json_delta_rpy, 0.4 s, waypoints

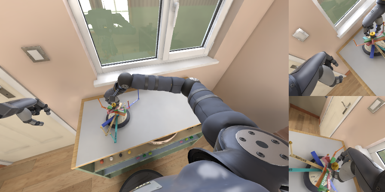R 544 -30 161, 0 -1 -100, 69 73 0, 16, tips 14 25 125, 15 69 125, 7 44 65, -10 41 58, -22 40 52. L 501 251 270, 2 -1 -100, -94 33 -2, 20, tips 15 -22 125, 15 -72 126, 6 -43 74, -10 -40 66, -21 -39 60. Base. Head -26 46. Camera 123 -36 624, 63 -30 -72, -43 -90 0

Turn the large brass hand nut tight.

{"right": {"position": {"x": 0.3, "y": 0.6, "z": -0.1}, "rotation": {"roll": 0.4, "pitch": 0.1, "yaw": 41.7}, "grip": 0.14, "thumb": {"thumb_x": 1.0, "thumb_y": 4.3, "thumb_z": -0.2}, "index": {"index_x": 0.0, "index_y": -2.1, "index_z": 1.0}, "middle": {"middle_x": -1.0, "middle_y": -0.2, "middle_z": 9.8}, "ring": {"ring_x": 0.0, "ring_y": -0.1, "ring_z": 8.6}, "little": {"little_x": 1.0, "little_y": -1.1, "little_z": 7.6}}, "left": {"position": {"x": 0.1, "y": 1.1, "z": -0.7}, "thumb": {"thumb_x": 0.1, "thumb_y": 0.7, "thumb_z": 0.0}, "index": {"index_x": -0.2, "index_y": -0.2, "index_z": -0.1}, "middle": {"middle_x": -0.1, "middle_y": -0.2, "middle_z": 0.3}, "ring": {"ring_x": 0.0, "ring_y": 0.0, "ring_z": -0.3}, "little": {"little_x": 0.2, "little_y": 0.1, "little_z": 0.0}}, "head": {"pan": -0.2, "tilt": 0.0}}
